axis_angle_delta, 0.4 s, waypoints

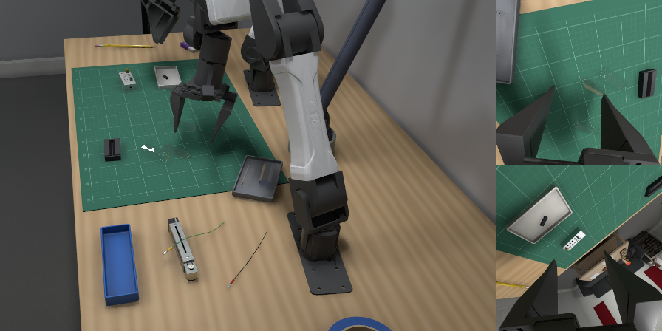R 316 -339 118, 55 27 -79, 13 90 41, 75. L 253 4 60, 20 16 -97, 95 -29 15, 75. Camera 314 953 660, -15 -80 -58, -99 14 6

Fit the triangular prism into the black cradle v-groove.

right position: 0.0 0.0 0.0
left position: 2.6 -2.0 -1.0; rotation: 0.50 0.14 -0.86 17.6
